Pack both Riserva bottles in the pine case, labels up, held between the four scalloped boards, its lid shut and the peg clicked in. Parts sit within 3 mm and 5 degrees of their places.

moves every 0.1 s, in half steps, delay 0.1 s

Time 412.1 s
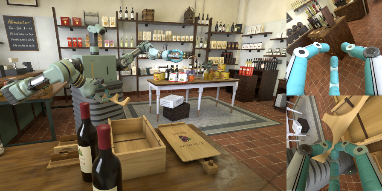C515 R455556432557565550453576455004t500487646i507505645m494505645e358544417 L573507550588507454454498411016t500519644i513493643m487493643e505484644

L506498492480508507500t500505503i508496504m492496504
L509502486470512511500e518544508
L511502480464516513500e522554510
L512502474456520517500e526566509
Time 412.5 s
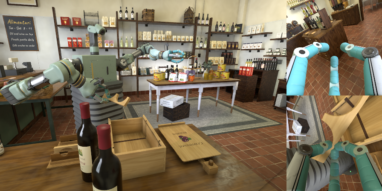C515 R455557432557565550453576455004t500487646i507505645m494505645e358544417 L575507547585504447449481416030t500523647i520489647m480489647e507491646

L509502465452526518500e531578505
L507504457447530522500e537592500
L504506444446536523500
L498506430446542526500
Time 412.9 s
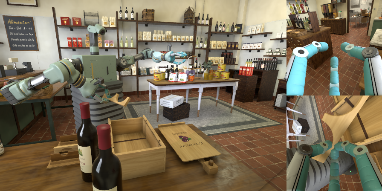C515 R455556432557565550453576455004t500487646i507505645m494505645e358544417 L576508538572495431439447440031t500524647i520489647m480489647e512506646

L487506416447548528500
L476506402450554531500
L461508385455560531500e563610435
L446508372461566531500e564602415
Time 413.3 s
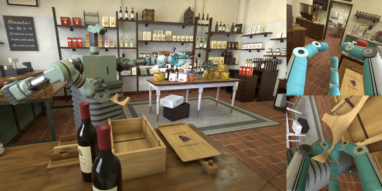C515 R455556432557565550453576455004t500487646i507505645m494505645e358544417 L573509523553484416438426475031t500524647i520489647m480489647e521524639

L429508358469572532500e565592395
L410508348479576531500e563578381
L392510342488578529500e560566365
L372510341498580525500e555548354
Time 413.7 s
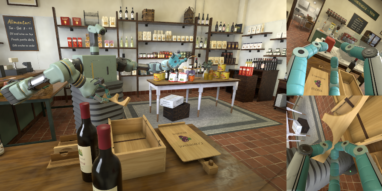C515 R455556432557565550453576455004t500487646i507505645m494505645e357543417 L555511493510477403454413516031t500524647i520489647m480489647e532538620

L356514344511580522500e550524345
L346518351523576517500e542506338
L338524360535572512500e532490336
L336530373543566507500e522472337
